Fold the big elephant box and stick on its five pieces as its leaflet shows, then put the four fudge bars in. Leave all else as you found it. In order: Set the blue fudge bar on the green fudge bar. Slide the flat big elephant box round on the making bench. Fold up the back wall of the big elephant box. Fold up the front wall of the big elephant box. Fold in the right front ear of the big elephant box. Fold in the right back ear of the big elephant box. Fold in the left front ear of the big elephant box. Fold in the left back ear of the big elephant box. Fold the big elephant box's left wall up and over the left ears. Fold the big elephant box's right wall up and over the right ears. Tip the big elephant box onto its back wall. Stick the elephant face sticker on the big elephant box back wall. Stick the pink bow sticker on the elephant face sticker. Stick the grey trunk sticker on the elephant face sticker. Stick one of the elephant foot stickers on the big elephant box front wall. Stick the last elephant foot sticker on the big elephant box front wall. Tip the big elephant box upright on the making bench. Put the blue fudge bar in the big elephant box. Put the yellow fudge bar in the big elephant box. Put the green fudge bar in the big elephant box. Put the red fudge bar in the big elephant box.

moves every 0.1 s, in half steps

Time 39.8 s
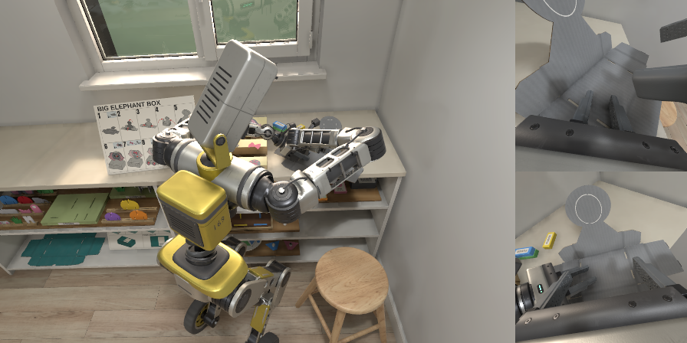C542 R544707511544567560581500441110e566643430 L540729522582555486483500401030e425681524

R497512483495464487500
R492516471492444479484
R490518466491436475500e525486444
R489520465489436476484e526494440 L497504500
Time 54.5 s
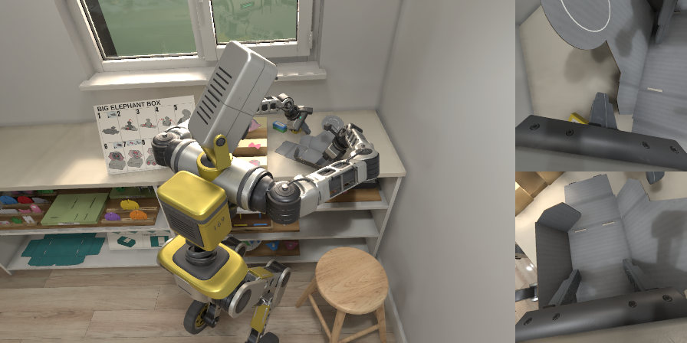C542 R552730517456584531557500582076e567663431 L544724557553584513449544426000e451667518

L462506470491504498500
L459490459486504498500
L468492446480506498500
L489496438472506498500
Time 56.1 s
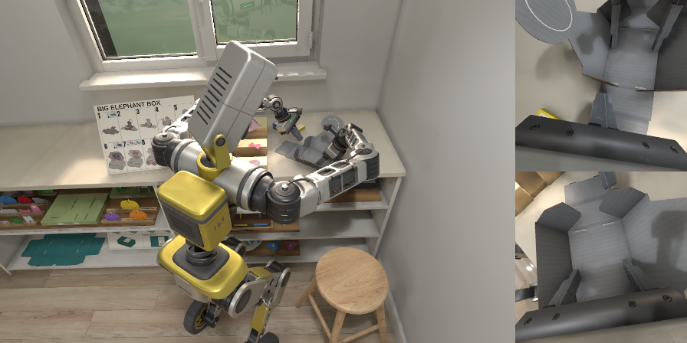C542 R552730517456584531557500582076e567663431 L531720544553585492445527421000e435664525

L421486514505494556522
L428494510507494558500
L445502504505494545540
L465508500503496530534
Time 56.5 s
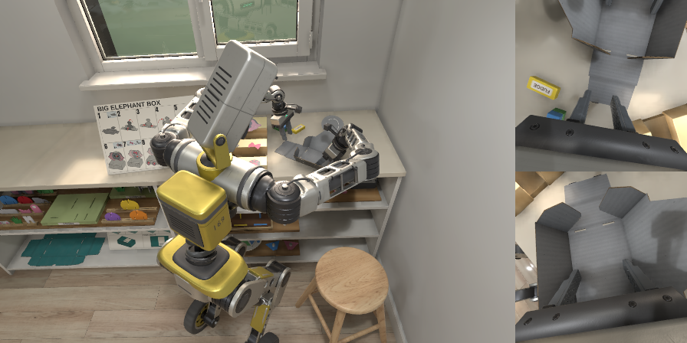C542 R552730517456584531557500582076e567663431 L517718546520598497442509419040e438655524

L476510500502498521540
L483510501502498515533
L486514501502498515530
L487522502502498515500
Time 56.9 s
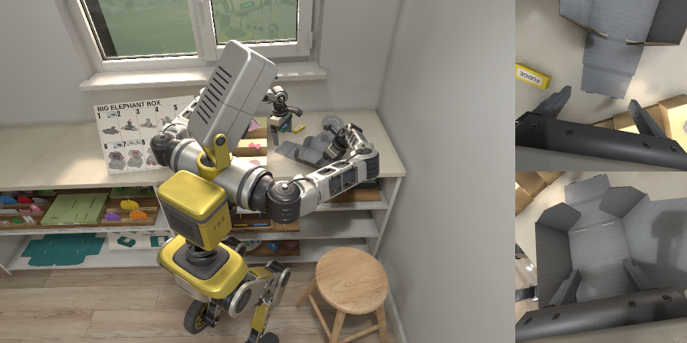C542 R552730517456585531557500582076e567663431 L512720546507600499443503418110e441655523

L490528499502498513500
L494520500500498508500
L500508500500500503500
hold
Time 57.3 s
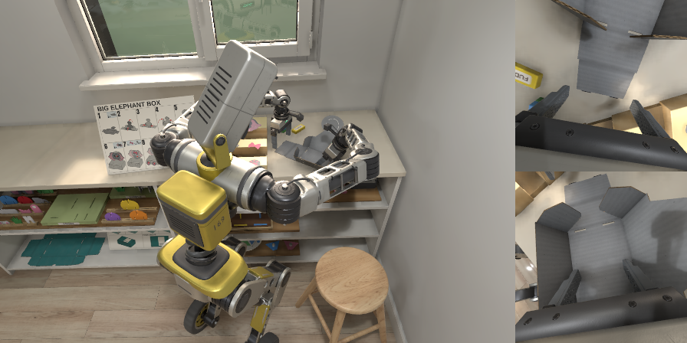C542 R552730517456584531557500582076e567663431 L511724546500600500443500418110e444656522

hold
hold
R501510499499500499503 L500520500
L501536499
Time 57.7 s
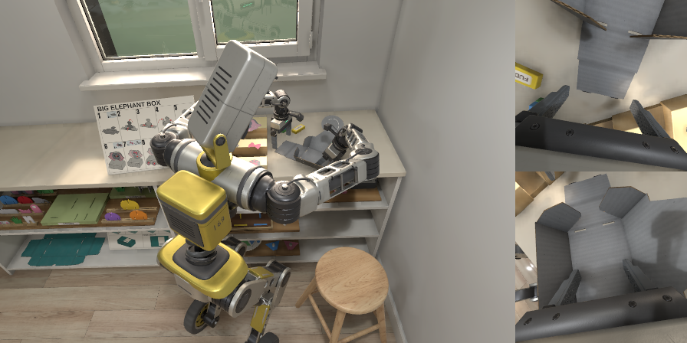C542 R552730517456585531557500582076e567663431 L511725546500600500443500418110e444657522

L503542500
L501532501
L500520500
L501506501500502500489
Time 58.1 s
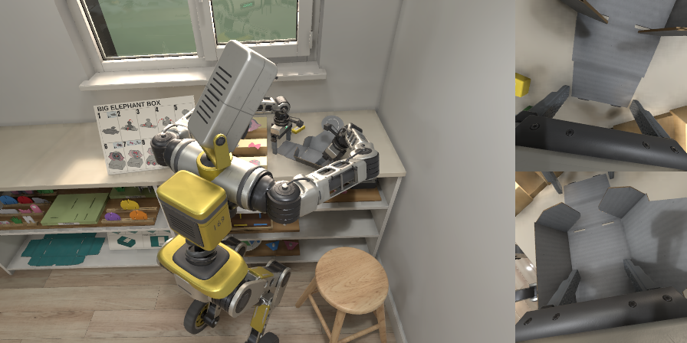C542 R552730517456585531557500582079e567663431 L511732545500600500443500418110e445660522

hold
L501504501500500500500
hold
L500504500500500500495
hold
L503502500
L503488500
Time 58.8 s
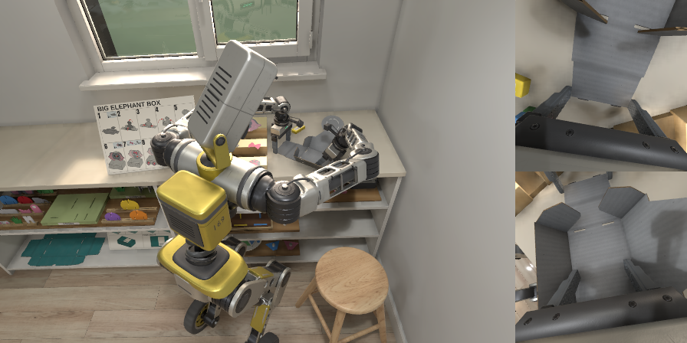C542 R552730517456585531557500582079e567663431 L511732545500600500443500418102e445660522

L504472498501500501500
L511452494503500503500
L518444489503500506500
L526438483505500507500
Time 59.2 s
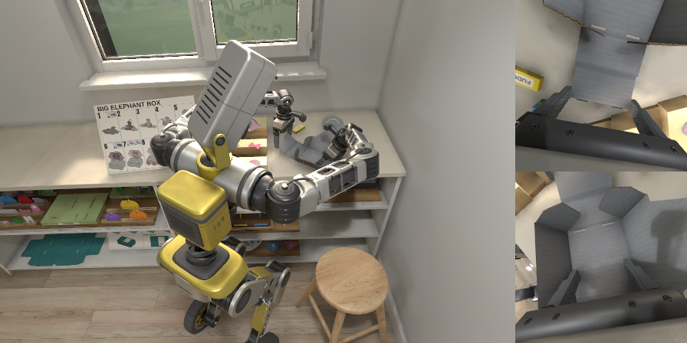C542 R552730517457585531557500582079e567663431 L513723545497600502443500418103e447656521

L533440476506500508500
L543444471507500510500
L548452466506500508500
L551466465505500507500
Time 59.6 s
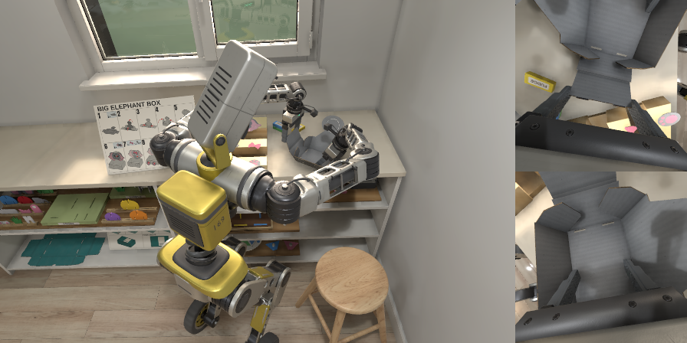C542 R552730517457585531557500582079e567663431 L522710538490599507443500418103e458650514

L545478469
L529490480
L508500494
L485512510
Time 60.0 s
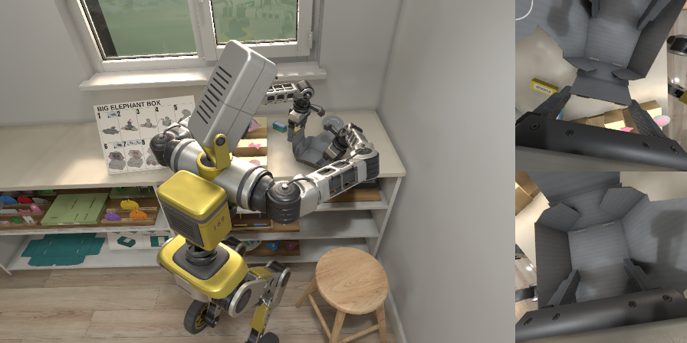C542 R552730517456585531557500582079e567663431 L526708535489599508443500418102e464650508

L468522522500502497500
L457534531497502494500
L456540533494502492500
L466540525494500492500
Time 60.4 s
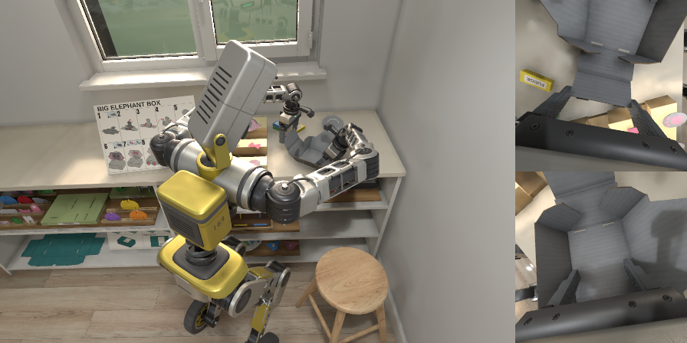C542 R552730517456585531557500582079e567663431 L517715541493600505443500418103e454651516

R499506499 L477534516495500493510
R500486497 L489520509
R504460496 L493508505
R511432494498500496500 L479502514
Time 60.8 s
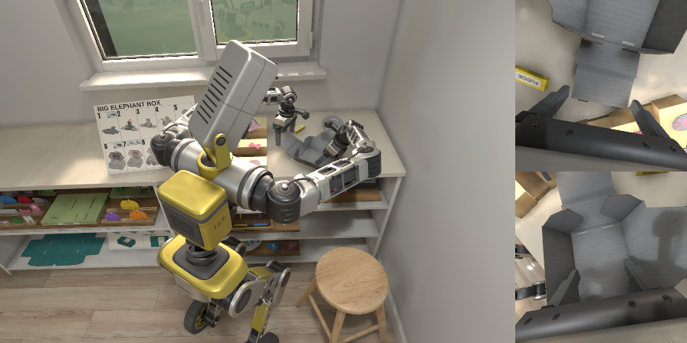C542 R553725516457585530557500582079e568661430 L514718543495600503443500418110e449653519

R517424488494500492515e504440493 L463504526500496500489
R532442480485500478500e496434502 L459506530494480497500
R546466471476498464530e486440512 L467508521488464492481
R550484470470500459500e480454519 L481508512485450489500
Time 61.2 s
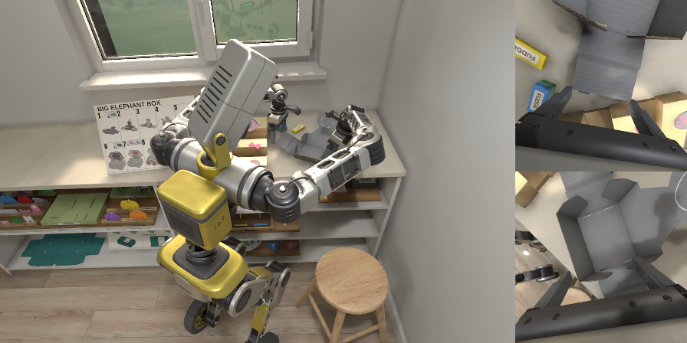C542 R560714511474595518557500582109e567648430 L507720548499600497459497409101e442654523

R546490471472500460500e477462525 L490510505484440488490
R530494482482500475500 L496508502482436487490
L496508502481438485490
R501500499499500499500 L499508501481438485500
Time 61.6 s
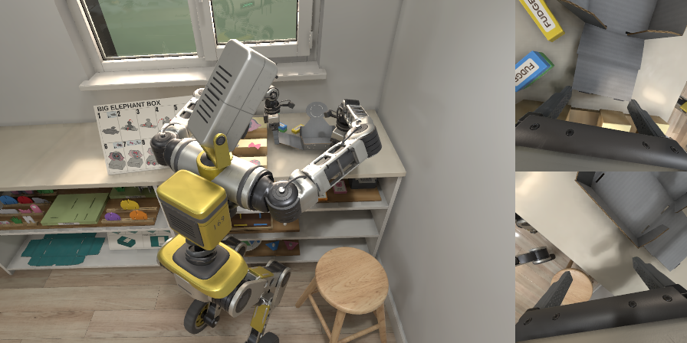C542 R565713508488599508557500582109e564643434 L506721549513598487503487401101e435656526

L500508500482436487500
L501508501482436487500
L501508501482438487500e459504509
L501508501481438485500
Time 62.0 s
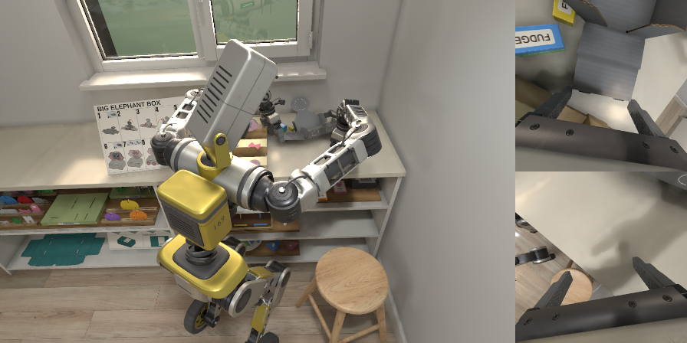C542 R565713508489599508557500582109e564643434 L507722549530594485542472414101e427658528

L497512500478436488500
L490522496477430490500
L490532490474430490500
R496500502 L493544478476446494500
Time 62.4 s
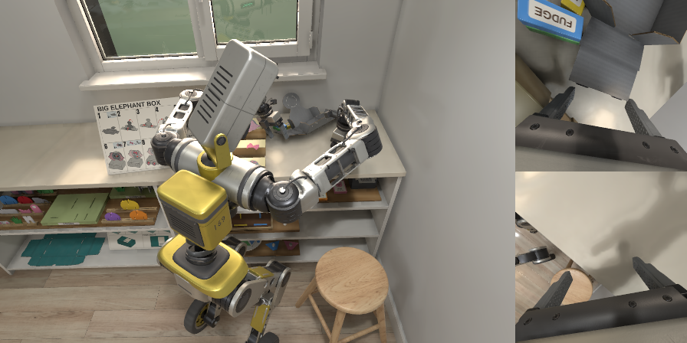C542 R565713508489599508557500582109e564643434 L509723549543589489569459441088e421659529

R497500503 L513538480486464495460
R501500501 L516522485494486497460
L515508490497496497460
R501500499 L503502500499498499460
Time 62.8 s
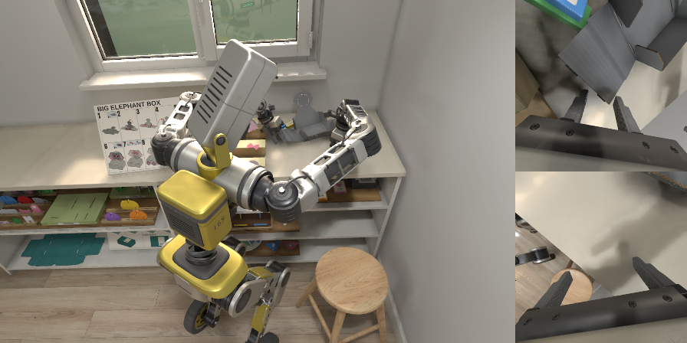C542 R565713508489599508557500582109e564643434 L511727547545589490574457449032e420661528

L500498500499498499460
L500498500500500500482
L501500501500500500500
hold
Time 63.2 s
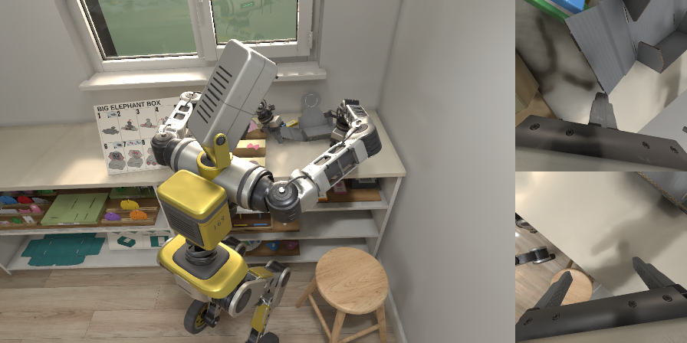C542 R565713508489599508557500582109e564643434 L511727547545589489574456449000e420661528

hold
R500500500 L495472493501502501506
L494446489504508501500
L501440501519528506500
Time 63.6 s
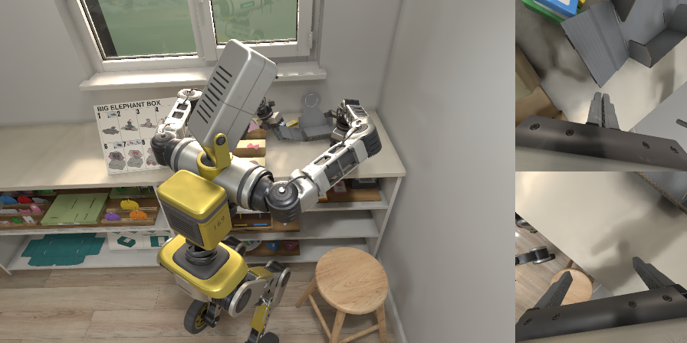C542 R565713508489599508557500582109e564643434 L510719545544589490572458444002e419658529

L510456515532550513500
L510476528533552514500
L500494533525542512536
L494504533519532509500
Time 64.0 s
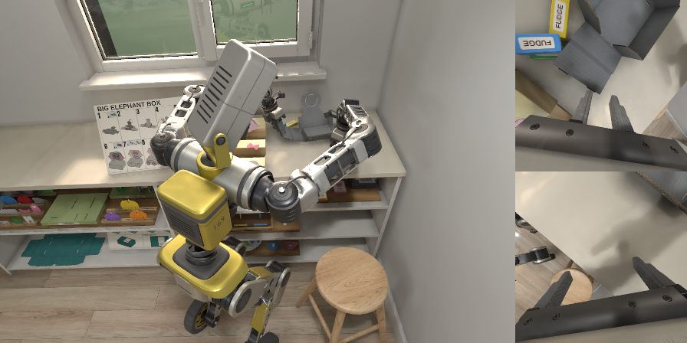C542 R565713508489599508557500582109e564643434 L511715550534594496553477418032e426654528

L495504528514528508540
L497500530516530509535
L501498534516532509540
L506506541519538512537
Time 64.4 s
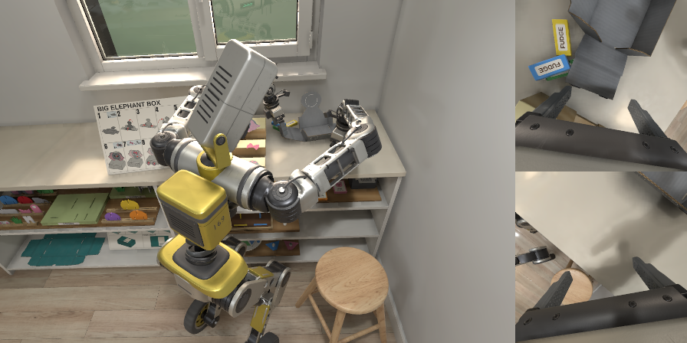C542 R565713508489599508557500582109e564643434 L511715557527596500534490406103e431654527

L509514541518540513500
L505512527510526510500
hold
hold
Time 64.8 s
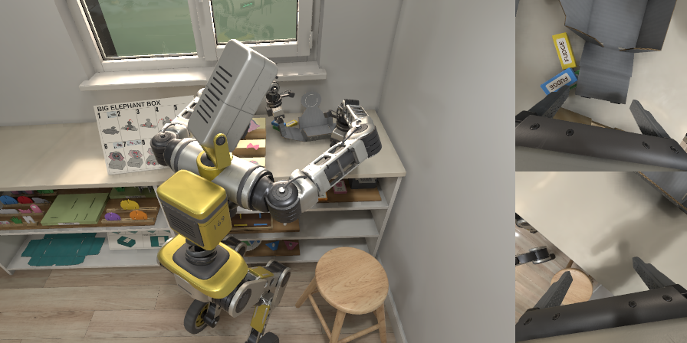C542 R565713508489599508557500582109e564643434 L512717563521598503516499401110e439656524

hold
hold
L500514500
L500528500
L499532499
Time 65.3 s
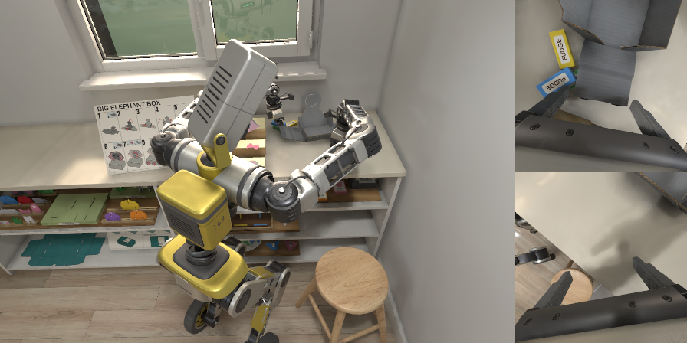C542 R565713508489599508557500582109e564643434 L512721563521598503516499401110e439657524

L500524500
L500514500
L500506500
hold
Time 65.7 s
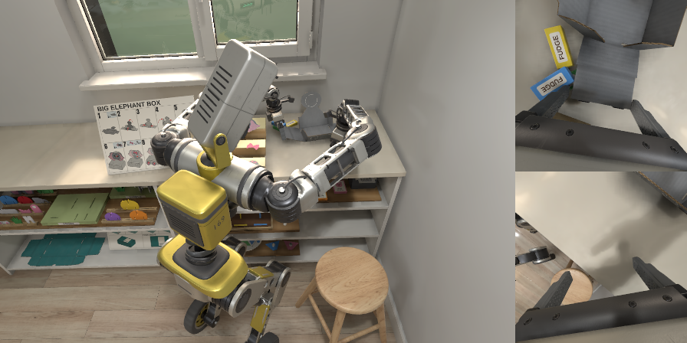C542 R565713508489599508557500582109e564643434 L512723563521598503516500401110e439659524

L500500500501500499495
L500500500
L500500500500500500495
hold
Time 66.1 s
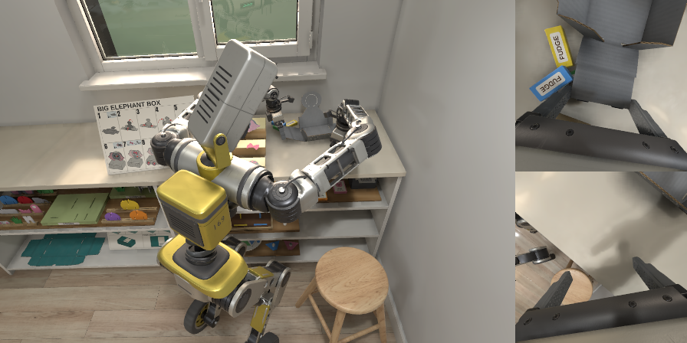C542 R565713508489599508557500582109e564643434 L512723563522598503516500401103e439659524

L500500500500500500495
hold
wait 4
L498500496
L496500475
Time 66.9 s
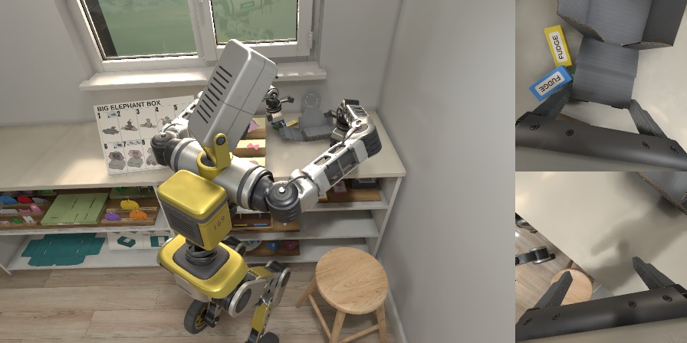C542 R565713508489599508557500582109e564643434 L512723562522598503516500401103e438659525

L492500452500504500500
L488500448500514500500
L486500457500522500500
L489500474499528501500
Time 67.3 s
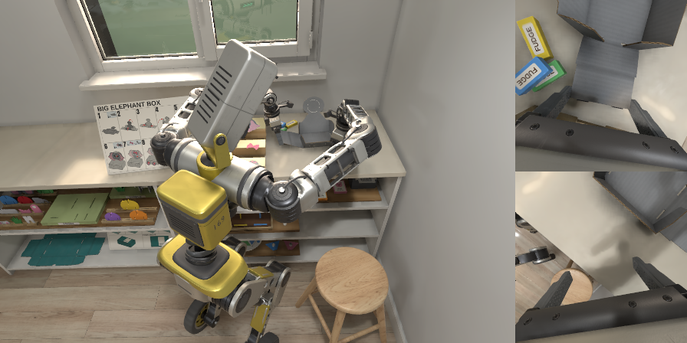C542 R565713508489599508557500582109e564643434 L509723553522598502507500400103e431657527

L492500488499534501500
L497500500500536500500
L499500504500534500500
L504500504500534500500
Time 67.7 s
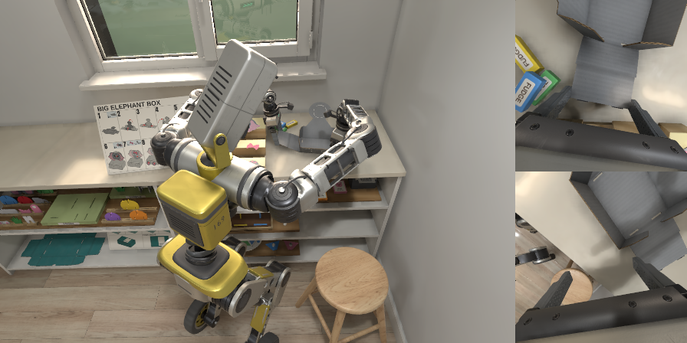C542 R565713508489599508557500582109e564643434 L509723552521598495479500402103e431658527

L509500505500534500500
L511502502500534500500
L514500499500534500500
L515500492500534500500
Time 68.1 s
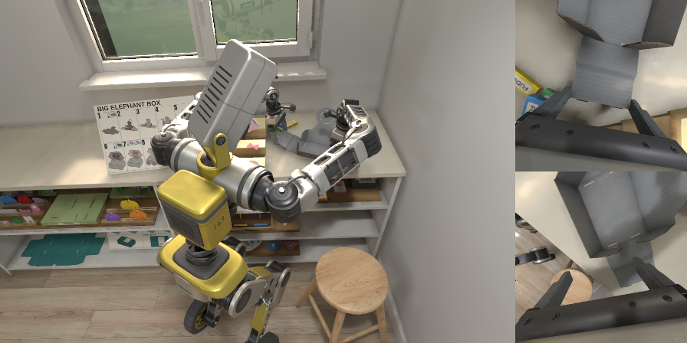C542 R565713508489599508557500582109e564643434 L511723552519598490455500411102e436660525

L516500485500534500500
L513502468500528500500
L510500457500520500500
L504500469500512500500
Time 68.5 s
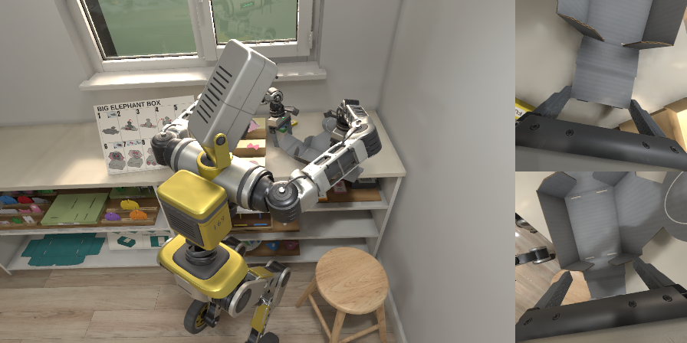C542 R565713508489599508557500582109e564643434 L514723546517598487440500420102e439660524

hold
L499500499
hold
hold
hold
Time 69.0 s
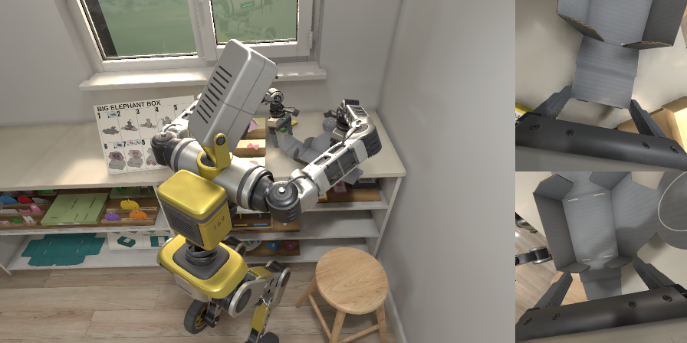C542 R565713508489599508557500582109e564643434 L514723545517598486438500421102e438660525

L500500500500500500510
hold
hold
hold
R498500496500504500500 L499490501500498500500
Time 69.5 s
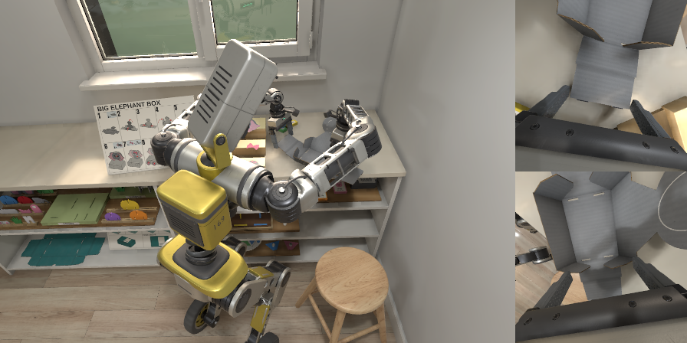C542 R565713508489599508557500582109e564643434 L514723545517598486438500421110e438660525

R495500485500512500500 L497472503500494500500
R495500482500512500500e509492487 L496464504494476500500e489476503
L493476505487452499500
R499500499500502500500 L492492506483436501460
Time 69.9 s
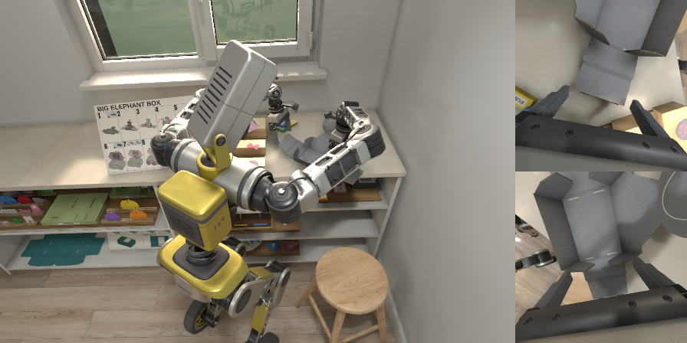C542 R564713505489599509562500578109e565642431 L513718545520597486454496411110e436657525

L492498506483430501500
L493500505483430501460
L493502505482430499460
L493502505482428499460
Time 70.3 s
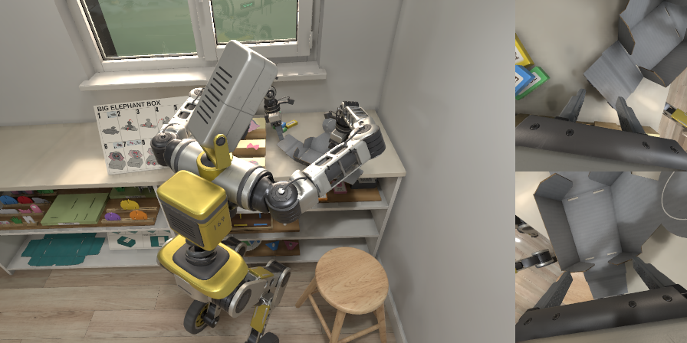C542 R564713506489599509562500578109e565642431 L511718547527595485503484401042e430657527

L492502506482428499460
L493502507482430499470
L495504506482430499500
L496508504482432499500
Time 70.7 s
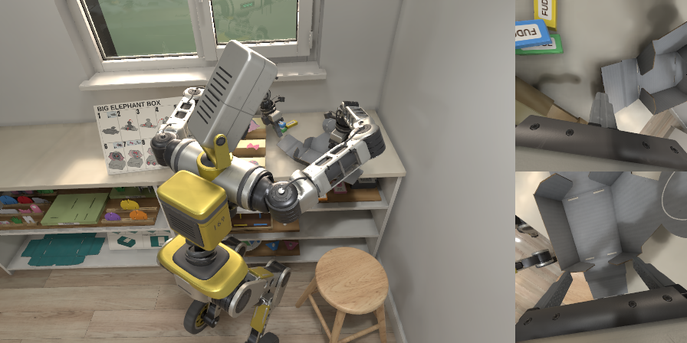C542 R564713506489599509562500578109e565642431 L510718548534593488546473415000e424656528

L497516503479440497500e482498502
L503530500481458494500
L510542493485480489500
L510538490490494490500
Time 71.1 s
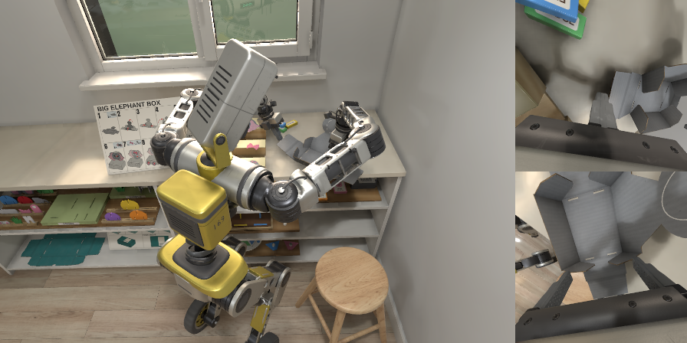C542 R564713506489599509562500578109e565641431 L510723548541591489572461442000e422659528

L506518497
L503502500500500497500
hold
hold
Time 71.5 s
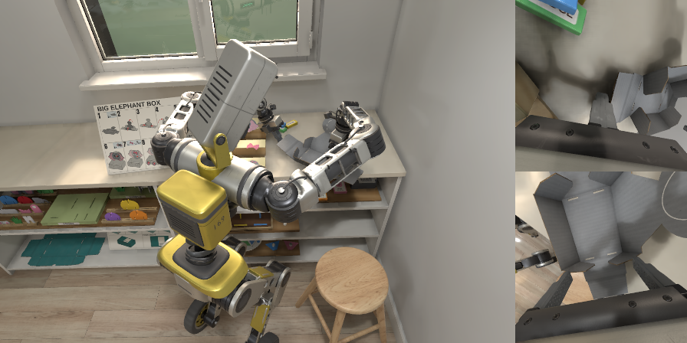C542 R564713506489599509562500578109e565641431 L511726547545588487571456445000e421661528

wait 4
L499498499
hold
hold
hold
R499510499
